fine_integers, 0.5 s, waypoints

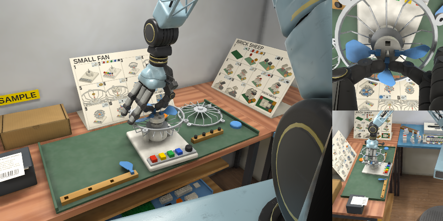R 742 9 139, 9 7 -99, -27 96 4, 5, tips 0 -17 158, 30 106 172, 0 12 160, -30 101 174. Camera -49 235 566, 84 -29 -46, -32 -95 1
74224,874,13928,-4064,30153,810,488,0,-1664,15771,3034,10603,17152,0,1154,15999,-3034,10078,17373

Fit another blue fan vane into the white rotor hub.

74344,819,13409,-4050,30147,875,0,0,-1409,15689,3034,11144,16760,0,817,15781,-3034,10041,17392
